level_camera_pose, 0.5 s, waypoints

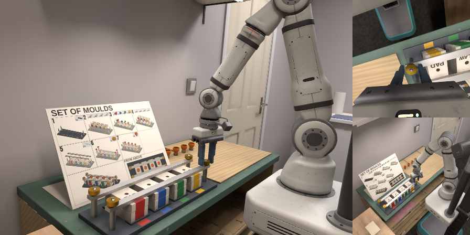R 125 314 881, 0 100 0, -79 0 -62, 37. Base. Camera 1286, 1 18 98, 100 -6 0
R531578470500600500421500438037 B500500500

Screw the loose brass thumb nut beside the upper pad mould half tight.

R531578470500600500421500439022
